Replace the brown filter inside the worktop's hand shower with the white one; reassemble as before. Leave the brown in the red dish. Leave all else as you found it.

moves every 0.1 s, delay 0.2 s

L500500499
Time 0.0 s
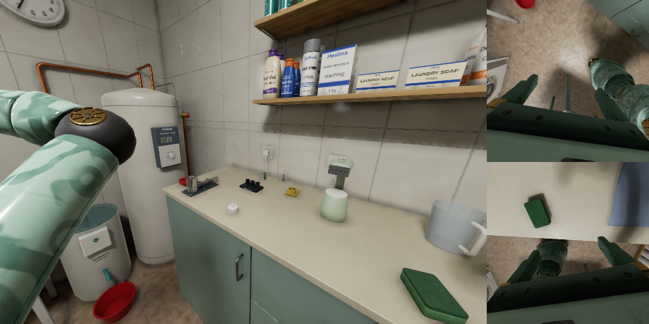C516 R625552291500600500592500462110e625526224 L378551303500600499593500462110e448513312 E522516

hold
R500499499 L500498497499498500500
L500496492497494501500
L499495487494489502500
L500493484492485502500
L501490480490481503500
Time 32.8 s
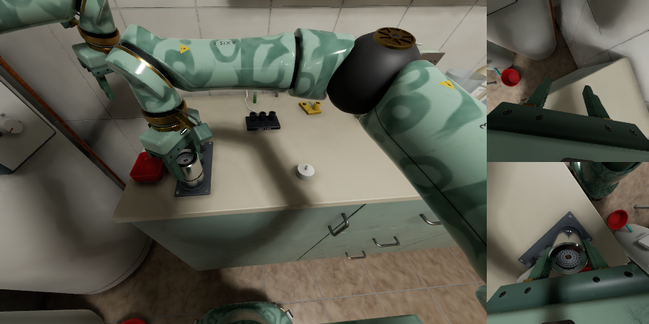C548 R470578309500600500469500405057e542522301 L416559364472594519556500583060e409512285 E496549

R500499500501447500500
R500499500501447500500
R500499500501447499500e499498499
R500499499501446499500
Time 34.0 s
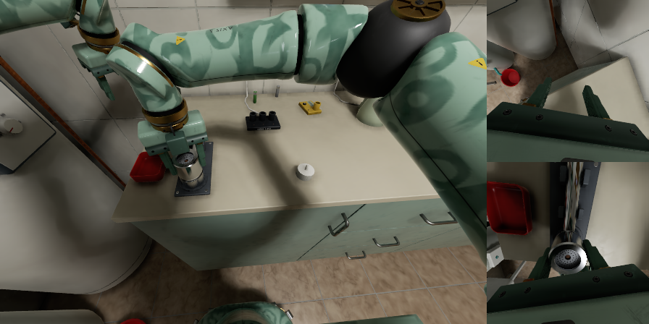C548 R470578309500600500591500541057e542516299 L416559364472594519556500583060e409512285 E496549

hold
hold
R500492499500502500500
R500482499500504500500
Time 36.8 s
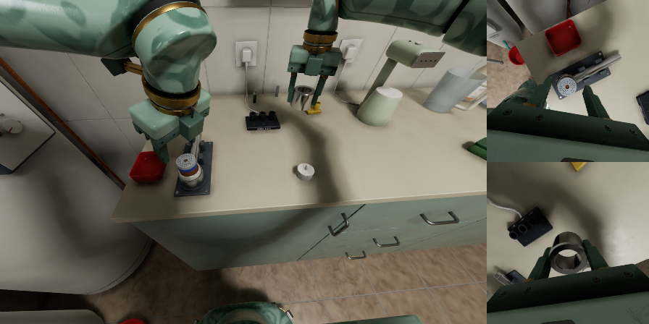C548 R545562358500600500597500474057e584511297 L468562309471594519556500583060e414503283 E496549

hold
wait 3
R499499499
hold
hold
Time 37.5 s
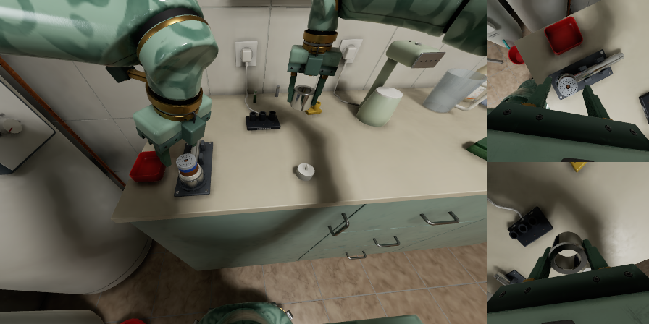C548 R545562358500600500597500474057e585511297 L469564308472594519556500583060e414504284 E496549

hold
L501507501501500500496
L502515502
L501520501
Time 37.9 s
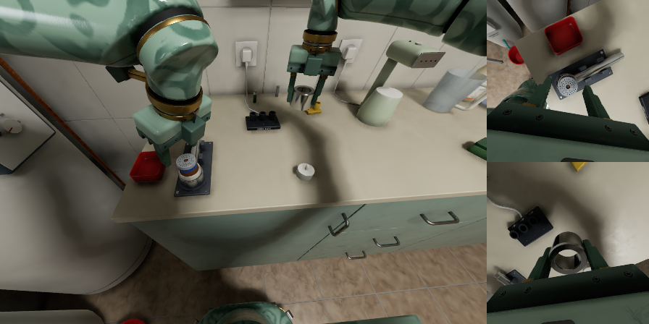C548 R544562358500600500597500474057e584511297 L469565309472594519556500583060e414504284 E496549

L501521500
L501518499
L500514499
L500508499
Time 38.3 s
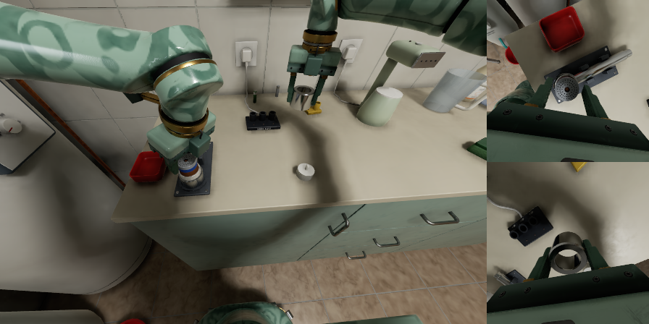C548 R544562358500600500597500474057e585511297 L469573309471594519556500583056e415509286 E496549

hold
L500500499
L500500499500501500482
hold
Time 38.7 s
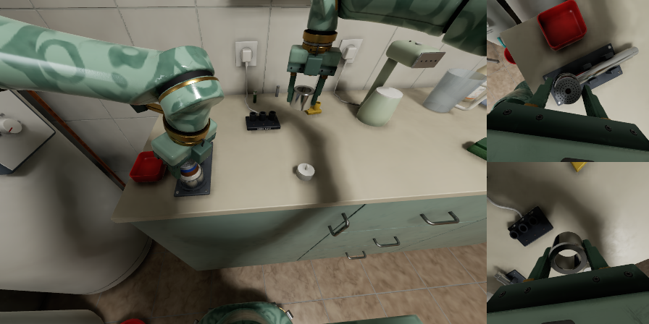C548 R544562358500600500597500474057e585511297 L469577309472594519556500583056e415511287 E496549

hold
L500499500
hold
L500499499500500500494
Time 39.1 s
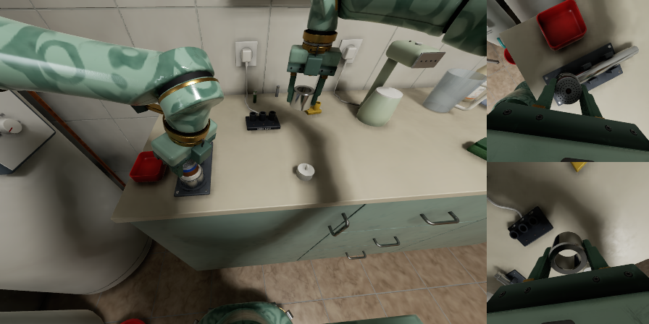C548 R544562358500600500597500474057e585511297 L469577309472594520557500583043e415511287 E496549

hold
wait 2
L500491500
L500483500
L499476499e498489494
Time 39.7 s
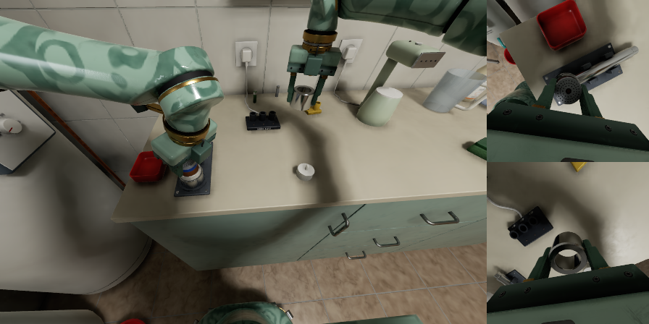C548 R544562358500600500597500474057e585511297 L469577309472594520556500583043e415511287 E496549

L496473500500499500500e495488492
L480478506500498500500
L463486512500497500500
L452493515500497500500
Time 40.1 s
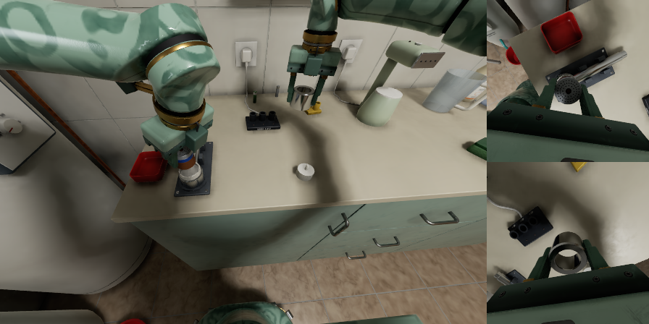C548 R544562358500600500597500474057e584511297 L469567309472594519556500583043e414507285 E496549

L451498516500497501500
L456503514500497501500
L463509512500497500500
L475518508
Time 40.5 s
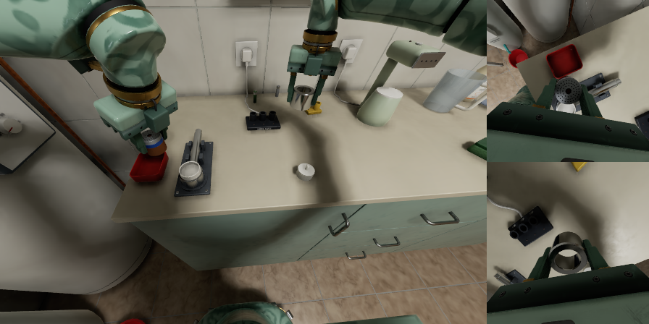C548 R544562358500600500597500474057e585511297 L450564316471594518553500585043e400506276 E496549

L487524504501499501500
L496522501
L499518500500500500500
L500510499
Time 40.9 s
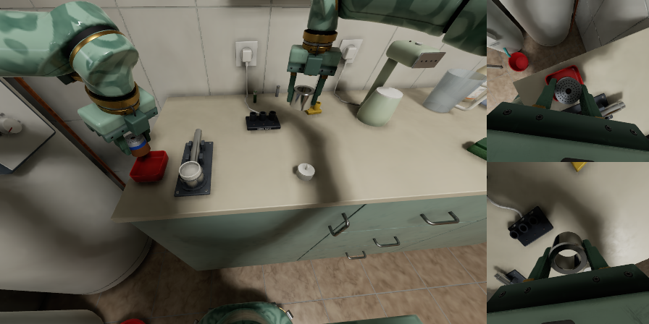C548 R544562358500600500597500474057e585511297 L438571320471594517550500587043e393511273 E496549

hold
hold
hold
L501507499
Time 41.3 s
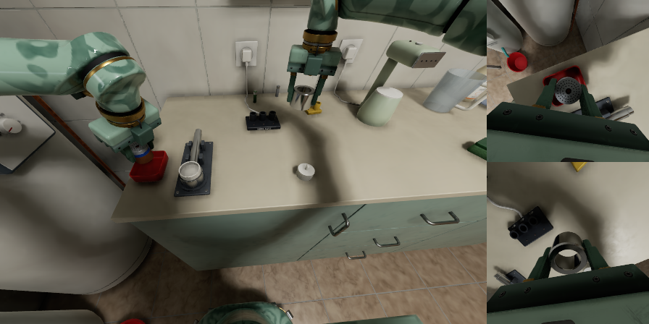C548 R544562358500600500597500474057e585511297 L438576320471594517550500587043e393514274 E496549

L503515498
L502519498
L501518499
L500514499
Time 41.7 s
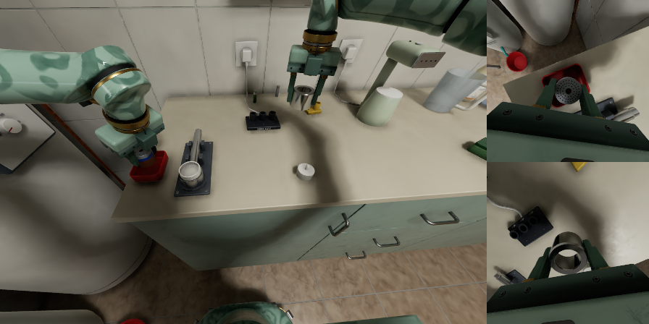C548 R544562358500600500597500474057e585511297 L439581320470594517550500587043e393515275 E496549

L500509499500500500510
L500505499500500500507
hold
hold
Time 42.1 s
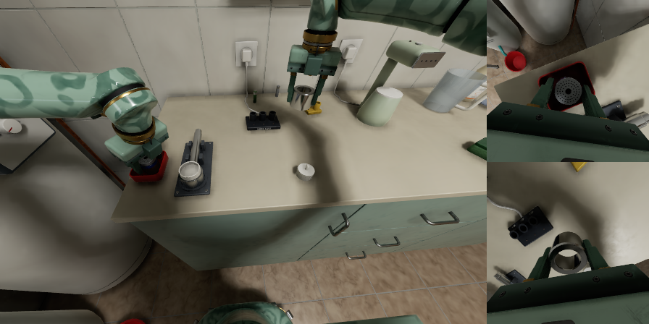C548 R544562358500600500597500474057e585511297 L439586319470594517550500587051e393519277 E496549

L500498500
L500496500
L500494500
L500493500
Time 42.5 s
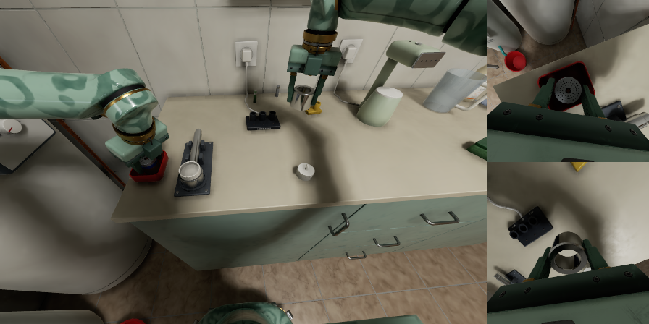C548 R544562358500600500597500474057e585511297 L439586320470594517550500587050e393519277 E496549

L500493500
L500496499
hold
hold
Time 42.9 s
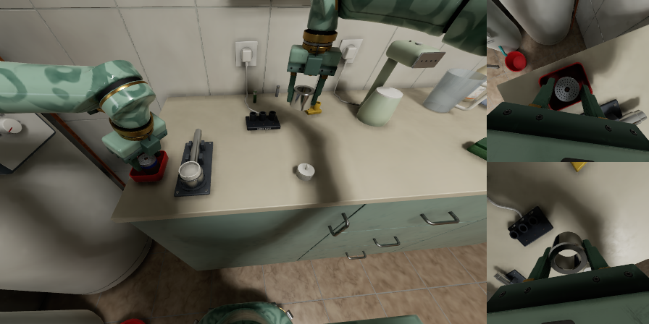C548 R544562358500600500597500474057e585511297 L439584320471594517550500587050e393518276 E496549

hold
L499499499
L499500499500500500488
L499500499
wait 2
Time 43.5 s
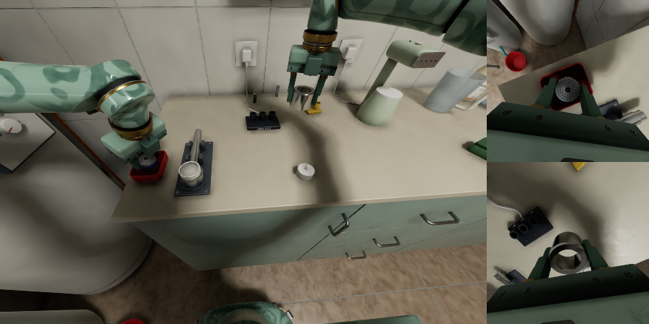C548 R544562358500600500597500474057e585511297 L438584320471594517550500587042e393517276 E496549

hold
L500499499500500500494
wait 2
L500492500
L500483500
L501475499
L505471499500502500500
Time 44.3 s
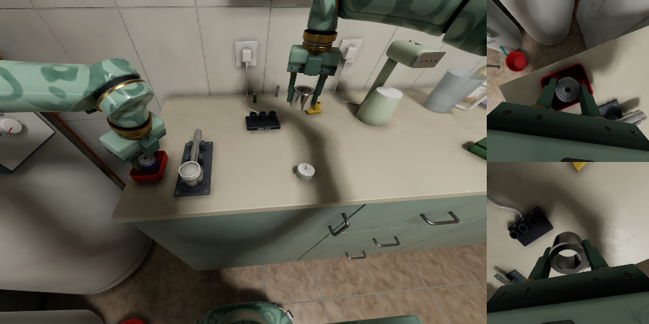C548 R544562358500600500597500474057e585511297 L438582320471594517550500587042e393517276 E496549

L522475499500510500500
L541484498500517501500
L551491498500522501500e527494518
L555496499500524500500
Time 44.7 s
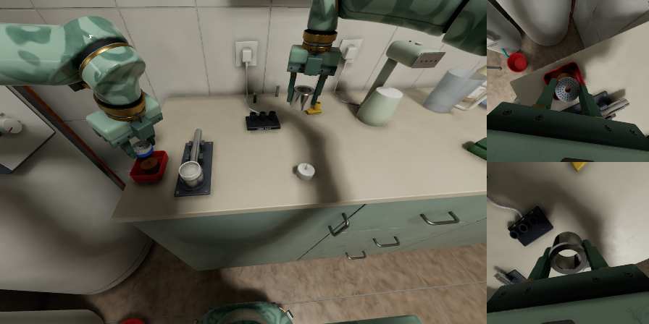C548 R544562358500600500597500474057e585511297 L442572320472594519555500583042e395511275 E496549

L554499498500523499500
L554499498500523499500
L556498498500524499500
L556498497500525499500
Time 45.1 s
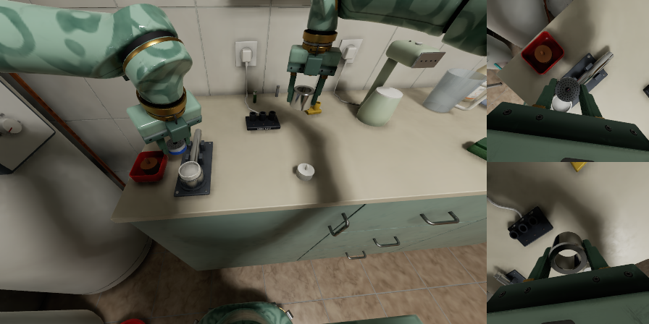C548 R544562358500600500597500474057e584511297 L465569319479594527580501560042e409508283 E496549

L555498497500525499500
L555498497500524499500
L557499497500524500500
L557498497500524500500e539506508
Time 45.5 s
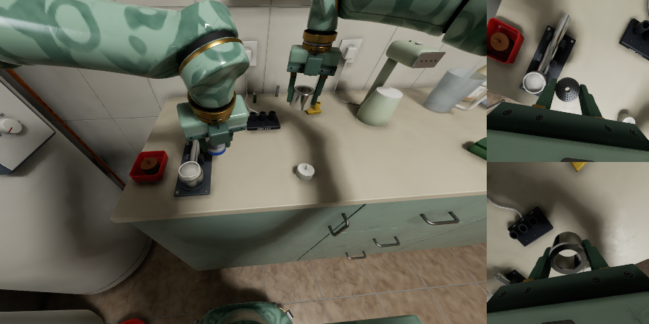C548 R544562358500600500597500474057e584511297 L490568318490594533596500527042e424507289 E496549

L556498497500524499500
L555498497500524499500
L556499497501524499500
L555499496501524499500
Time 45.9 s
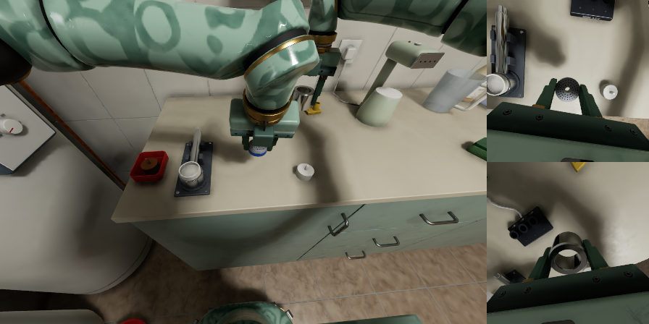C548 R544563358500600500597500474057e584511297 L514568317502594533600501491042e441509292 E496549

L549500496500522499500
L539503498500518499500
L525508499500511499500
L511511500
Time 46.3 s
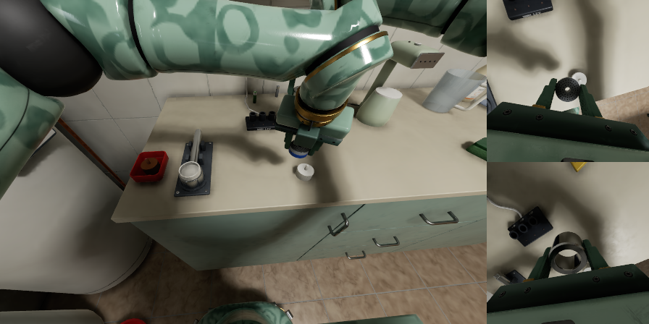C548 R544563358500600500597500474057e584511297 L537568315514594531590500457042e458512291 E496549

L502508500501501500500
hold
L500500499
hold
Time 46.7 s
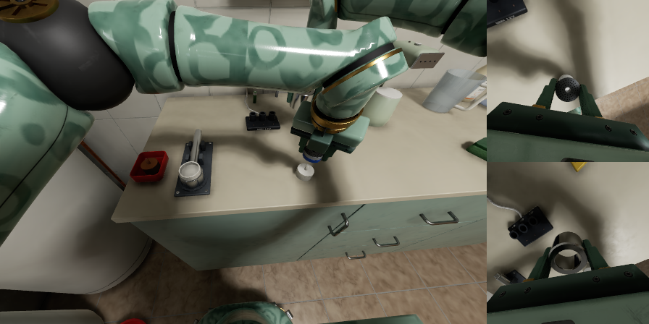C548 R544563358500600500597500474057e584511297 L544572315518594529586500448042e463515291 E496549

L500501500
L501507501
L502514501
L502518501e501514504
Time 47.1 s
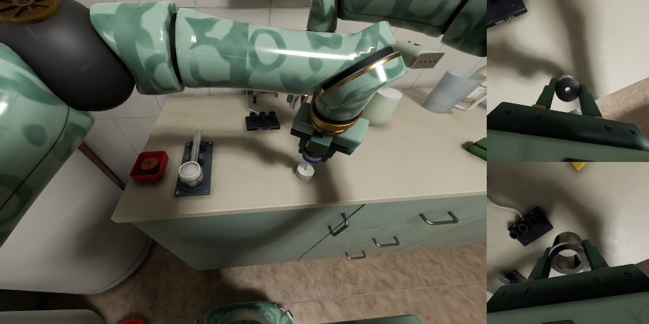C548 R544563358500600500597500474057e584511297 L544572315517594530586500448042e463515291 E496549

L501519500
L500516500
L500511500
L500509499
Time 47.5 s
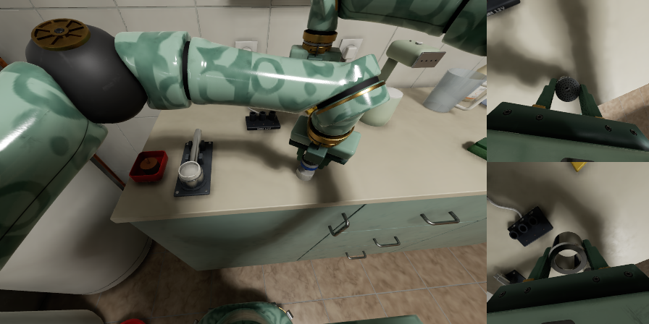C548 R544562358500600500597500474057e585511297 L545580315517594529586500448042e464520292 E496549

L500509499
hold
L500501499
hold
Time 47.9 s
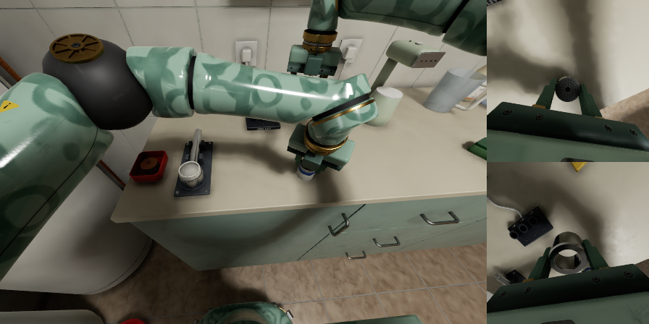C548 R544562358500600500597500474057e584511297 L545584315517594529586500448042e464522293 E496549

hold
L499500500500500500510
L499500500500500500508
hold
hold
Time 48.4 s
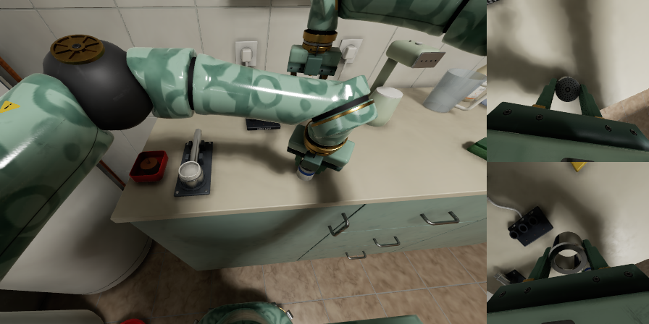C548 R544562358500600500597500474057e584511297 L545584315518594530586500448051e464523293 E496549

L500501499
L500504499
L500505499
L500505499
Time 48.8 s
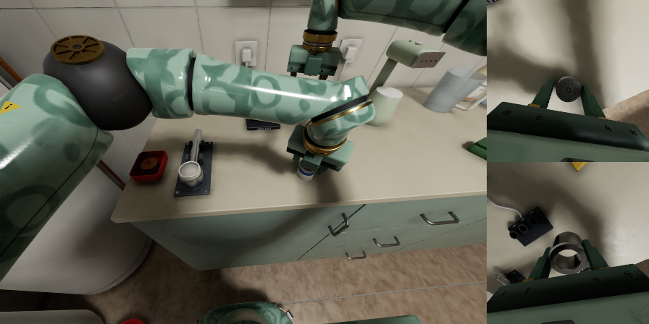C548 R544562358500600500597500474057e584511297 L545585315517594530586500448050e464523293 E496549

L500504499
L500502499
hold
L500500499500500500487
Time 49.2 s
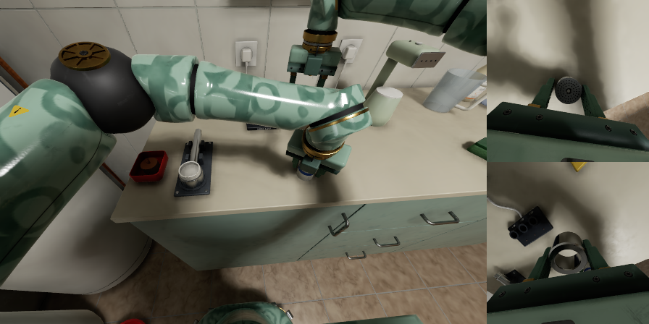C548 R544562358500600500597500474057e584511297 L545587315517594530586500448050e464524293 E496549

hold
hold
L500499500
L500499500500500500494
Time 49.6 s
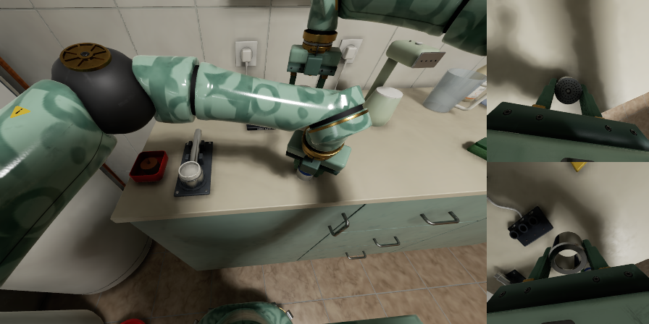C548 R544562358500600500597500474057e584511297 L545587315518594530586500448043e465524293 E496549

hold
hold
L500492499
L500483499
L500474499
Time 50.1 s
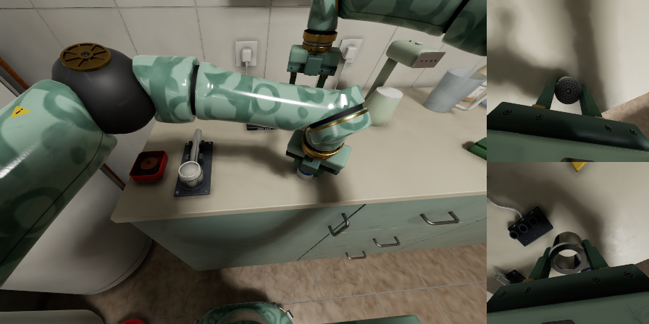C548 R544562358500600500597500474057e584511297 L545587315517594529586500448043e465524293 E496549

L498468499500499500500
L487464499500493500500
L475464498500486500500
L461475497500478500500e474482499
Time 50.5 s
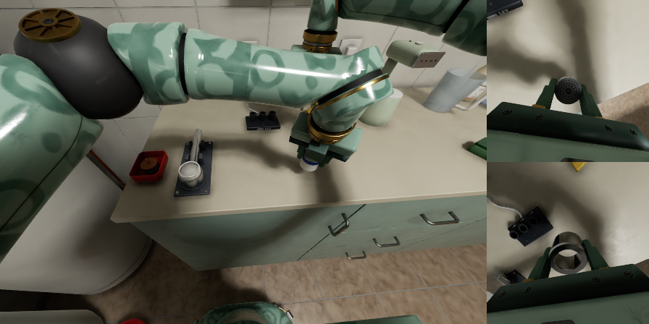C548 R544562358500600500597500474057e584511297 L544575315517594530587500450043e464518292 E496549

L450487497500471500500
L445493497500468500500
L444495496500468500500
L444496495499468501500
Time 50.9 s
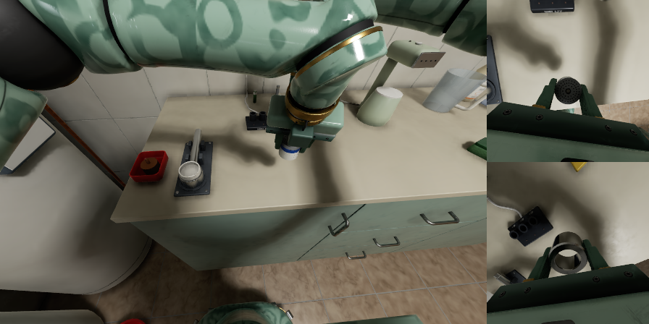C548 R544562358500600500597500474057e585511297 L526566314506594534599499484043e453509291 E496549

L444496494499468501500
L444495494500468500500
L444495494500468500500
L445496494500468501500e466497492
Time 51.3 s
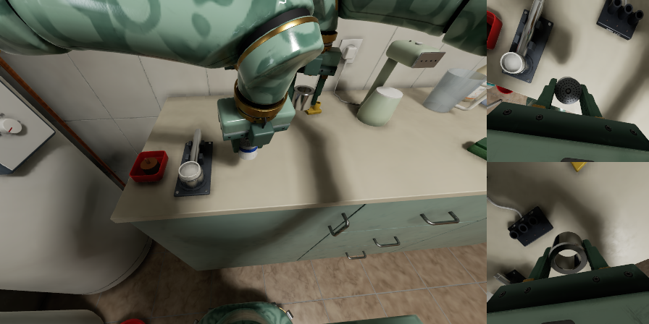C548 R544562358500600500597500474057e584511297 L502564312490594533595499531043e438504289 E496549

L446496494500468501500e466501492
L452499494499472501500e471500491
L460502495499477501500e475500491
L476507496500485501500e484505497
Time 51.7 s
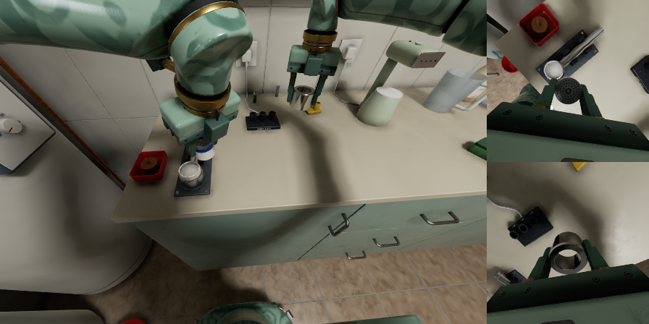C548 R544562358500600500597500474057e585511297 L478562310477594525571499571043e422503286 E496549

L489511498500493500500e493509502
L497508499e497506502
Le499501500
hold
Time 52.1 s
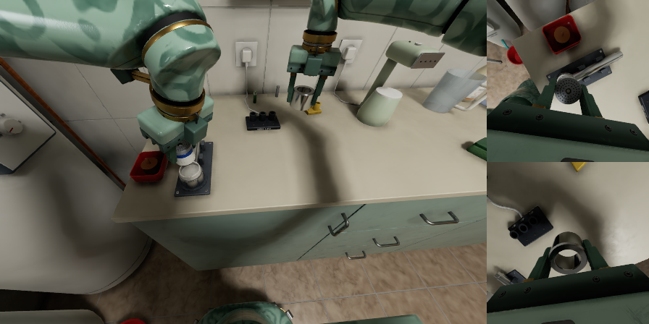C548 R544563358500600500597500474057e584511297 L469566309472594519556500583043e415505284 E496549

hold
L500506500
L501513500
L501517500
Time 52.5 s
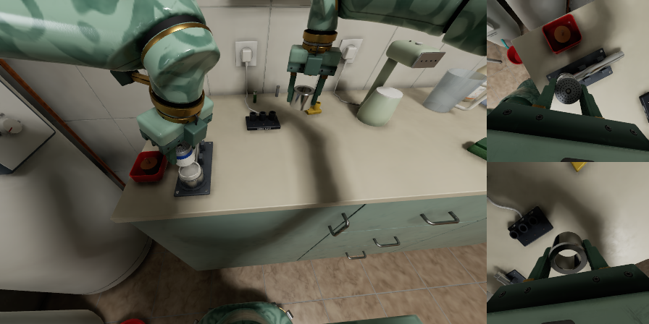C548 R544562358500600500597500474057e584511297 L469566309472594519556500583043e415505284 E496549

L500517500
L500513499
L500509499
L500507499
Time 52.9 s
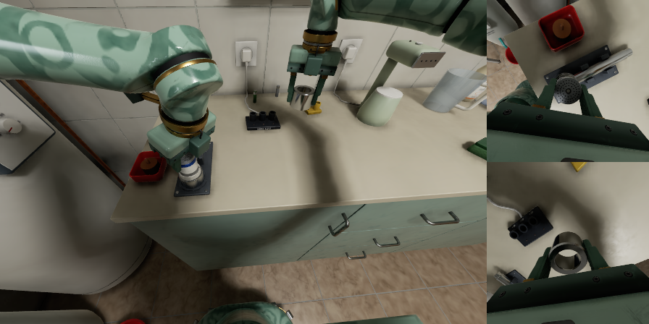C548 R544562358500600500597500474057e584511297 L469573309472594519556500583043e415509286 E496549

L500506499
hold
hold
hold
